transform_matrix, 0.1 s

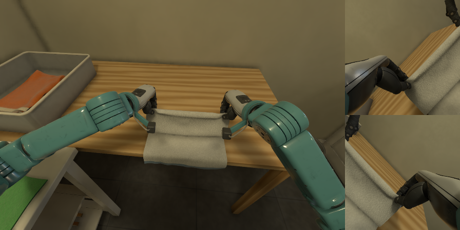R 564 -131 134, 38 6 -92, 91 17 39, 2, tips 18 35 125, 21 52 126, 6 50 125. L 564 117 133, 38 -7 -92, -91 17 -39, 2, tips 18 -32 125, 22 -50 126, 7 -49 126. Base. Head 6 46. Camera 186 8 495, 69 7 -72, 10 -99 0
right matrix: -0.177 0.907 0.383 0.564 0.984 0.165 0.065 -0.131 -0.005 0.388 -0.921 0.134; gripper: 0.002; thumb: 0.018 0.035 0.125; index: 0.021 0.052 0.126; middle: 0.006 0.050 0.125
left matrix: -0.184 -0.905 0.383 0.564 -0.983 0.168 -0.075 0.117 0.003 -0.391 -0.921 0.133; gripper: 0.002; thumb: 0.018 -0.032 0.125; index: 0.022 -0.050 0.126; middle: 0.007 -0.049 0.126
base: 0.000 0.000 0.000
head: 0.101 0.800

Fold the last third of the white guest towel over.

right matrix: -0.160 0.925 0.344 0.586 0.987 0.151 0.054 -0.132 -0.002 0.348 -0.938 0.138; gripper: 0.000; thumb: 0.019 0.065 0.111; index: 0.019 0.032 0.117; middle: 0.005 0.040 0.119
left matrix: -0.167 -0.925 0.343 0.587 -0.986 0.157 -0.057 0.118 -0.001 -0.347 -0.938 0.138; gripper: 0.000; thumb: 0.018 -0.064 0.112; index: 0.018 -0.029 0.115; middle: 0.005 -0.038 0.120
head: 0.100 0.799
